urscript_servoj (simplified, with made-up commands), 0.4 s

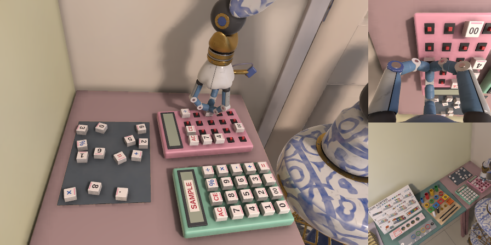R joints 12 17 -18 124 8 40 -100, 379 -169 47, -1 0 -100, 43 90 0, 0, tips 0 -8 134, 6 4 134, -7 4 134. Torso joints 516. Base. Camera 561 385 505, -16 -73 -67, -99 11 11
servoj([0.2133, 0.3052, -0.3061, 2.1710, 0.1341, 0.6931, -1.7401])
rq_move(255)
set_thumb([0.000, -0.008, 0.134])
set_index([0.006, 0.004, 0.134])
set_middle([-0.007, 0.004, 0.134])
set_torso([0.516])
set_base([0.000, 0.000, 0.0000])

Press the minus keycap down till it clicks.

servoj([0.2167, 0.3153, -0.3027, 2.1742, 0.1394, 0.6801, -1.7446])
rq_move(254)
set_thumb([0.000, -0.005, 0.131])
set_index([0.001, 0.001, 0.130])
set_middle([-0.003, 0.001, 0.131])
set_base([0.000, 0.000, -0.0004])
